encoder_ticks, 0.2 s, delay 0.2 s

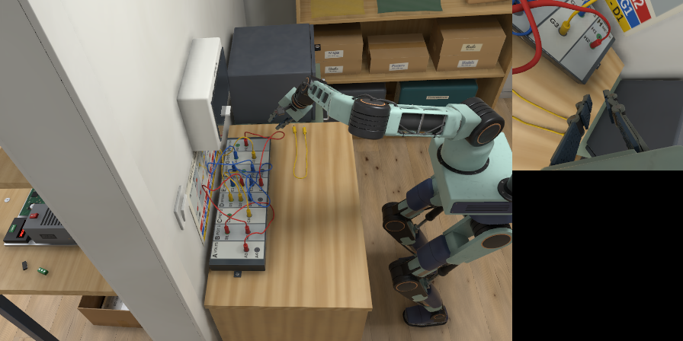R joints -25 67 -69 104 -74 -42 30, 621 -274 869, 50 -31 -81, 68 -44 59, 28. Torso joints 328. Base. Camera 506 942 2005, 12 -65 -75, -99 -7 -10
1769,2816,1258,3237,1201,1570,2390,28,328,0,0,2048

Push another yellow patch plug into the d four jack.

1670,2937,1207,3264,1124,1692,2306,28,327,0,0,2048
